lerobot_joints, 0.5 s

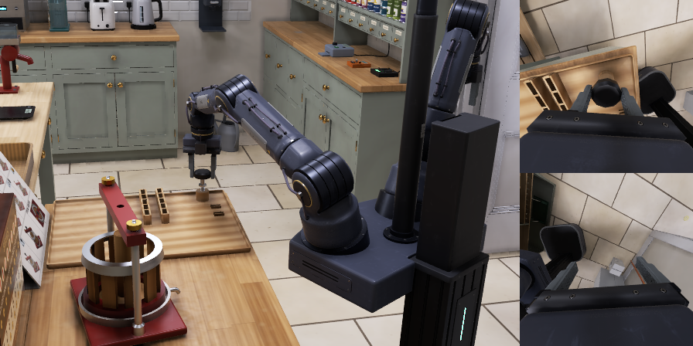R joints 51 -5 -13 90 -10 76 -63, 183 -568 1165, 0 0 -100, 0 -100 0, 110. L joints -10 70 5 44 -26 73 -26, 653 79 952, 0 0 -100, -74 -68 0, 53. Torso joints 589. Base. Camera -883 1291 1704, 68 -64 -36, -68 -73 3
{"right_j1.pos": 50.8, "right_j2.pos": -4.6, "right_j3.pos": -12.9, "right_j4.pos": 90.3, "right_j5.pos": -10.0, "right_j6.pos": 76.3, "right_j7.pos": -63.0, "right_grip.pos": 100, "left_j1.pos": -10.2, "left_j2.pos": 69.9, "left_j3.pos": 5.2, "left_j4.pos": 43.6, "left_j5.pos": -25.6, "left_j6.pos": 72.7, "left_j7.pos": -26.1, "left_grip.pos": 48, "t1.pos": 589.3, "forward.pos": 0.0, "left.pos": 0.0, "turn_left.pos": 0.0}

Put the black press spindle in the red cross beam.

{"right_j1.pos": 50.8, "right_j2.pos": -4.7, "right_j3.pos": -12.9, "right_j4.pos": 90.4, "right_j5.pos": -10.0, "right_j6.pos": 76.3, "right_j7.pos": -62.9, "right_grip.pos": 100, "left_j1.pos": -10.2, "left_j2.pos": 55.7, "left_j3.pos": 2.2, "left_j4.pos": 53.2, "left_j5.pos": -22.2, "left_j6.pos": 76.2, "left_j7.pos": -10.7, "left_grip.pos": 39, "t1.pos": 589.3, "forward.pos": 0.0, "left.pos": 0.0, "turn_left.pos": 0.0}
